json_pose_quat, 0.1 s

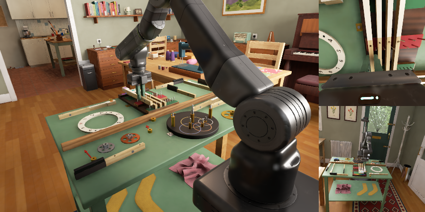R 691 -36 69, 0 0 -100, 1 -100 0, 11. Base. Camera -115 415 410, 75 -52 -39, -58 -81 -4
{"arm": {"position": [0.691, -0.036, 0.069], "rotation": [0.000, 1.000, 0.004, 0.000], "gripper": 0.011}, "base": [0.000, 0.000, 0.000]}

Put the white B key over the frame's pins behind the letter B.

{"arm": {"position": [0.691, -0.036, 0.057], "rotation": [-0.001, 1.000, 0.005, 0.000], "gripper": 0.000}}
